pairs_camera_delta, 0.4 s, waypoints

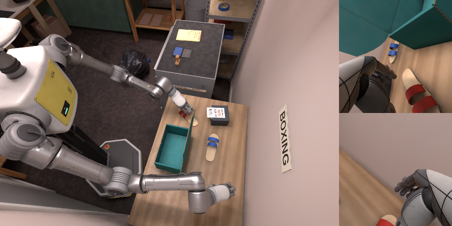R 235 363 864, 9 27 96, 99 -12 -6, 99, tips 9 -7 134, 25 108 135, 6 109 135, -11 109 131. L 97 -37 1176, 40 27 87, -59 -65 48, 99, tips 9 7 134, 25 -109 136, 6 -108 135, -11 -109 131. Base. Camera 1083, -6 -52 -85

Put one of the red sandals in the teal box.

R: position x=+4 y=+26 z=+33 rotation rx=+6.9 ry=-2.7 rz=+10.3 grip=-1 thumb thumb_x=+0 thumb_y=+0 thumb_z=+0 index index_x=+0 index_y=+1 index_z=+0 middle middle_x=+0 middle_y=+0 middle_z=+0 ring ring_x=+0 ring_y=+0 ring_z=+0 | L: position x=+0 y=+0 z=+1 rotation rx=+0.0 ry=-0.1 rz=+0.0 grip=-1 thumb thumb_x=+0 thumb_y=+0 thumb_z=+0 index index_x=+0 index_y=-1 index_z=-1 middle middle_x=+0 middle_y=+0 middle_z=+0 ring ring_x=+0 ring_y=+0 ring_z=+0 | base forward=+0 left=+0 turn_left=+0.0
